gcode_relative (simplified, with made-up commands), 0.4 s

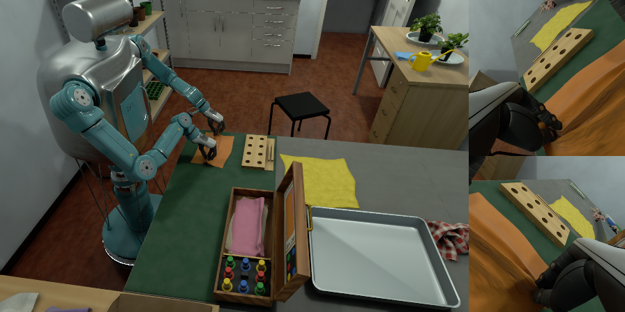R 418 37 35, 1 0 -100, 100 0 1, 0, tips 13 34 124, 22 46 124, 5 49 126. L 419 227 36, 1 0 -100, -100 0 -1, 0, tips 12 -42 123, 27 -48 125, 4 -56 124. Base. Camera 665 -957 927, -10 75 -66, 99 13 0

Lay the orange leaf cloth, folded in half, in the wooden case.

T1 G91 G1 X1.6 Y0.3 Z17.0
T2 G91 G1 X1.5 Y-0.2 Z17.3 A0.0 B0.0 C0.0 S0.3
T2 M100 (thumb) -0.4 1.0 0.9
